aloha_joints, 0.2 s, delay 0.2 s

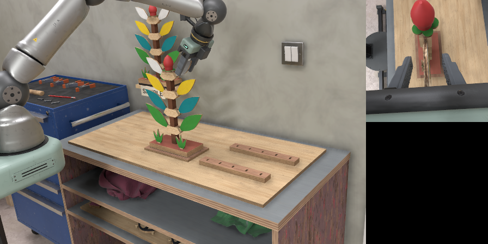R joints 13 44 -42 77 48 100 31, 517 -245 311, 0 58 -82, 100 1 0, 47. Torso joints 557. Base. Camera -464 -1106 593, 70 63 -33, 65 -76 -8
[0.231, 0.771, -0.737, 1.340, 0.842, 1.752, 0.537, 0.43, 0.557, 0.000, 0.000, 0.000]

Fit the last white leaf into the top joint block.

[0.235, 0.775, -0.736, 1.329, 0.839, 1.761, 0.539, 0.45, 0.557, 0.000, 0.000, 0.000]
